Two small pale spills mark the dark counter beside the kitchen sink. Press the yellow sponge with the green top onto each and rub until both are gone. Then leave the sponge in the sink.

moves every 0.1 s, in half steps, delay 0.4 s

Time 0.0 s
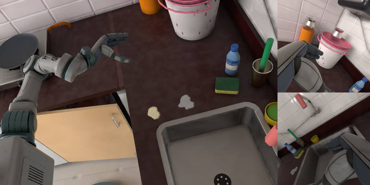C555 R466695281506532595600504492093t515490622i521603619m504605623r487605619l472601598e379676174 L449661410587548509507505400093t515510622i521397619m504395623r487394619l472398598e345684420

hold
Lt507496501i500497499m500499500
Lt534477501i501491496m500490498r500496499
Lt556447489i503477487m500481494r498486493l497496497
Lt552422469i505470479m500465482r497476485l494491493
Lt516413455i504474478m501469481r496470477l491485487
Lt488435462r497478480l491485485
Lt477464479i501494493m500490491
Lt487488494m500494493
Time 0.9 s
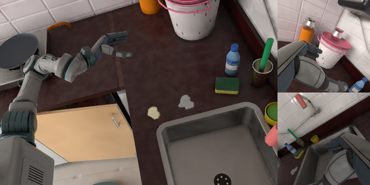C555 R466695281506532595600504492093t515490622i521603619m504605623r487605619l472601598e379676174 L449661410587548509507505400089t548489623i522386615m504386621r487389617l471398598e345684420

Lt492495499
L513510498503502505500t495498500m500498497
L533526493507506510500e505468506
L554544487511510518500t499499499e514442508
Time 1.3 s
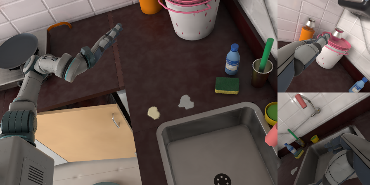C555 R466695281506532595600504492093t515490622i521603619m504605623r487605619l472601598e379676174 L449661410587548509507505400030t564402577i526361593m505354602r483360594l461381583e345684420

L570558481516514523500
L579564479517516526500t500499499
L581564480519516526500
L581566480519516528500
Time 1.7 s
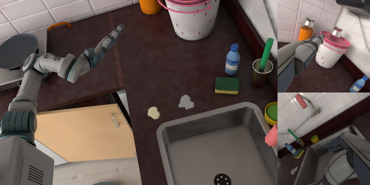C555 R466695281506532595600504492093t515490622i521603619m504605623r487605619l472601598e379676174 L452664410586551508505508400027t555397576i527360593m504351597r483359593l460379581e346680421

L581566480519516528500t501500500
L583566478519516526500e584432468
L581566480517514526500t499500500
L581564480517514526500t497499500
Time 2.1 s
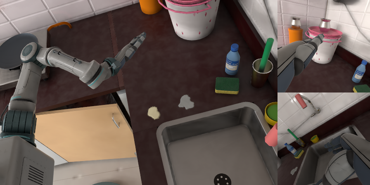C555 R466695281506532595600504492093t515490622i521603619m504605623r487605619l472601598e379676174 L468678406576565507491520402026t556396575i527360593m504351597r483359593l460379581e355665421

L581566480519516526500
L581564480519516526500t496499500
L581564480519516526500t501500500
L583566478519516526500
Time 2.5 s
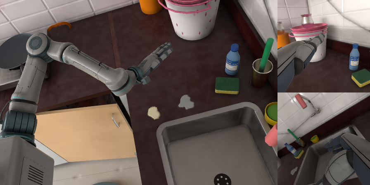C555 R466695281506532595600504492093t515490622i521603619m504605623r487605619l472601598e379676174 L483691402563577508477529407027t557397574i527360593m504351597r483359593l460379581e373651414

L583566478519516526500
L583566478517514526500
L580568482517514526500
L573574486517512522500
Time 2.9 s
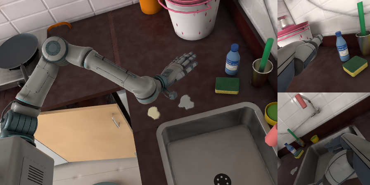C555 R466695281506532595600504492093t515490622i521603619m504605623r487605619l472601598e379676174 L502708397546588513458535416025t553395574i527360593m504351597r483359593l460379581e393648403

L567580492513510514500
L551574498508506507500
L532560505
L515536506
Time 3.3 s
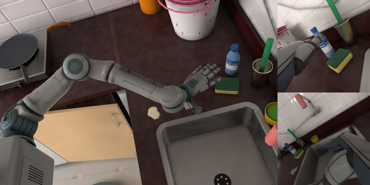C555 R466695281506532595600504492093t515490622i521603619m504605623r487605619l472601598e379676174 L519723393529593521442534426026t556396574i527360593m504351597r483359593l460379581e411657387

L505512504501500498500
hold
hold
hold
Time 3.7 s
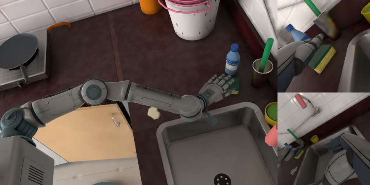C555 R466695281506532595600504492093t515490622i521603619m504605623r487605619l472601598e379676174 L530739392523594525436534431026t556396574i527360593m504351597r483359593l460379581e420673373

L501502502
L499508502
L498512501
L499512502
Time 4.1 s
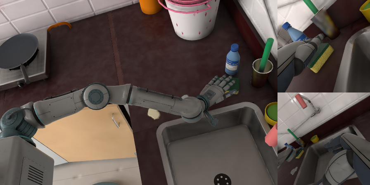C555 R466695281506532595600504492093t515490622i521603619m504605623r487605619l472601598e379676174 L530740392523594525436534431026t556396574i527360593m504351597r483359593l460379581e421675371

L500510500
L500510500
L500512500
L500512500
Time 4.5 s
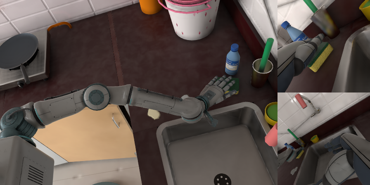C555 R466695281506532595600504492093t515490622i521603619m504605623r487605619l472601598e379676174 L530742393523594525436534431026t556396574i527360593m504351597r483359593l460379581e421676371

L500512500
L500510500
L500512500
L500512500
